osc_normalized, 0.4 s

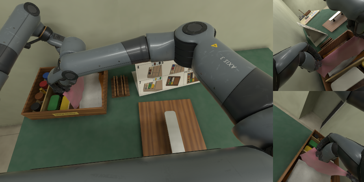R 451 268 180, 0 1 -100, 4 100 1, 0, tips 18 47 120, 25 60 124, 6 55 123, -14 43 57. L 628 266 185, 0 0 -100, 3 100 0, 0, tips 17 -42 122, 24 -56 125, 6 -52 123, -14 -42 56. Base. Head -6 58. Camera 119 -7 660, 52 -5 -85, -10 -100 0

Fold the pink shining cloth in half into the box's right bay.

[0.003, 0.002, -0.030, 0.000, 0.000, 0.000, 1.00, 0.000, 0.000, 0.000, 0.000, 0.000, 0.000, 0.000, 0.000, 0.000, 0.000, 0.000, 0.000, 0.002, 0.002, -0.033, 0.000, 0.000, 0.000, 1.00, 0.000, 0.000, 0.000, 0.000, 0.000, 0.000, 0.000, 0.000, 0.000, 0.000, 0.000, 0.000, 0.000, 0.000, 0.000, 0.000, 0.000]
